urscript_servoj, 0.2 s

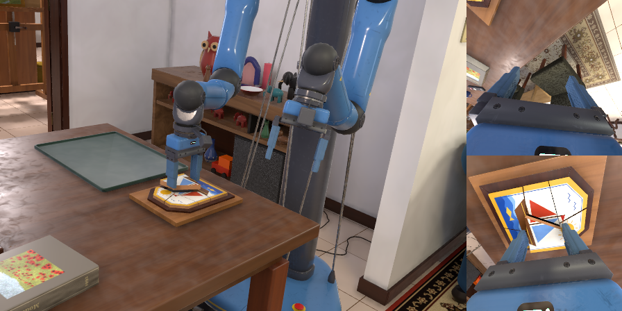R joints -20 19 83 0 -102 118, 521 -54 58, 0 0 -100, 99 -13 0, 69. L joints 4 11 119 0 -110 26, 525 249 203, 34 3 -94, -48 87 -15, 94. Torso joints 688. Base. Camera 1420 685 558, -78 -52 -34, -58 81 10
servoj([-0.3504, 0.3259, 1.4455, 0.0015, -1.7732, 2.0519]) # right
rq_move(67) # right
servoj([0.0743, 0.1863, 2.0845, -0.0019, -1.9268, 0.4497]) # left
rq_move(0) # left
set_torso([0.688])
set_base([0.000, 0.000, 0.0000])

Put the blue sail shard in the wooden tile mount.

servoj([-0.3506, 0.3256, 1.4258, 0.0011, -1.7534, 2.0517]) # right
rq_move(98) # right
set_base([0.000, 0.000, 0.0001])
